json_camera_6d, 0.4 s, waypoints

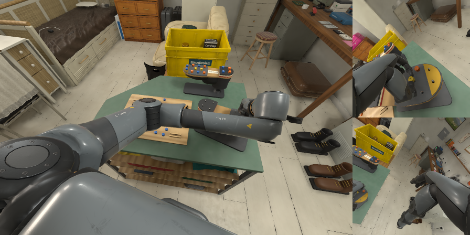R 477 -131 206, 0 61 79, 36 -74 57, 96, tips 17 -13 122, 29 106 123, 6 107 125, -18 107 121. L 293 8 575, 0 60 80, -24 77 -59, 4, tips 17 -31 107, 25 -57 109, 6 -45 65, -13 -42 58. Base. Head 21 53. Camera 1366, 0 -61 -79
{"right": {"position": [0.477, -0.131, 0.206], "rotation": [-0.933, -0.287, 0.219, 0.361, -0.741, 0.567], "gripper": 0.096, "thumb": [0.017, -0.013, 0.122], "index": [0.029, 0.106, 0.123], "middle": [0.006, 0.107, 0.125], "ring": [-0.018, 0.107, 0.121]}, "left": {"position": [0.293, 0.008, 0.575], "rotation": [0.971, 0.191, -0.146, -0.240, 0.774, -0.586], "gripper": 0.004, "thumb": [0.017, -0.031, 0.107], "index": [0.025, -0.057, 0.109], "middle": [0.006, -0.045, 0.065], "ring": [-0.013, -0.042, 0.058]}, "base": [0.000, 0.000, 0.000], "head": [0.369, 0.918]}

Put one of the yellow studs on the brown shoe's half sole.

{"right": {"position": [0.477, -0.132, 0.206], "rotation": [-0.933, -0.287, 0.219, 0.361, -0.741, 0.567], "gripper": 0.096, "thumb": [0.017, -0.013, 0.122], "index": [0.029, 0.106, 0.124], "middle": [0.006, 0.107, 0.125], "ring": [-0.018, 0.107, 0.121]}, "left": {"position": [0.293, 0.013, 0.581], "rotation": [0.971, 0.190, -0.145, -0.239, 0.774, -0.586], "gripper": 0.000, "thumb": [0.018, -0.034, 0.106], "index": [0.025, -0.054, 0.107], "middle": [0.006, -0.045, 0.065], "ring": [-0.013, -0.042, 0.058]}, "base": [0.000, 0.000, 0.000], "head": [0.368, 0.918]}
